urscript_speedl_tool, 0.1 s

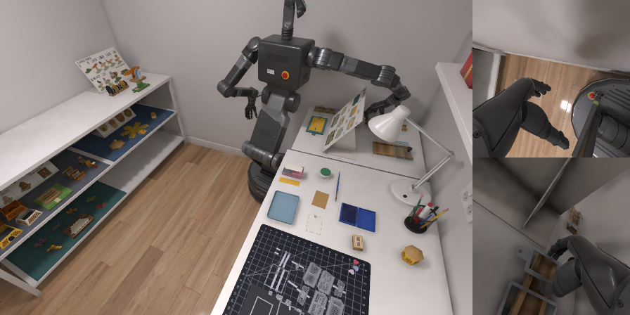R 878 912 1345, -2 100 0, -90 -1 43, 53, tips 15 12 125, 23 80 125, 6 80 126, -10 41 61, -21 40 56. L 80 1054 1665, 16 85 -51, 39 -53 -76, 96, tips 15 12 123, 21 -106 124, 4 -106 125, -13 -107 122, -28 -104 102. Base. Camera 1710, -4 67 74, 100 6 0

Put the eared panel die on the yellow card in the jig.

speedl(in_tool([0.007, 0.002, -0.044, 0.00, 0.00, 0.00]), a=5) # right
rq_move(152) # right
set_thumb([0.000, 0.000, 0.000]) # right
set_index([0.000, 0.000, 0.000]) # right
set_middle([0.000, 0.000, 0.000]) # right
set_ring([0.000, 0.000, 0.000]) # right
set_little([0.000, 0.000, 0.000]) # right
speedl(in_tool([0.000, 0.000, 0.000, 0.00, 0.00, 0.00]), a=5) # left
rq_move(0) # left
set_thumb([0.000, 0.000, 0.000]) # left
set_index([0.000, 0.000, 0.000]) # left
set_middle([0.000, 0.000, 0.000]) # left
set_ring([0.000, 0.000, 0.000]) # left
set_little([0.000, 0.000, 0.000]) # left
set_base([0.000, 0.000, 0.00])
